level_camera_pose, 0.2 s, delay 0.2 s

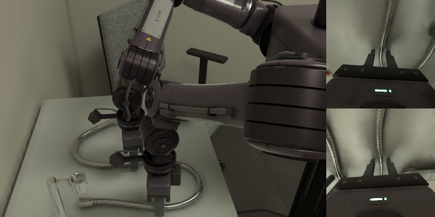R -80 605 626, 0 100 0, -13 0 99, 34. L -10 604 481, 0 100 0, 3 0 100, 32. Camera 624, 0 57 82, 100 0 0
R480651407500600500487500599034 L498651370500600500503500600032

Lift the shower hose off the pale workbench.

R480653407500600500487500599000 L498653370500600500503500600000
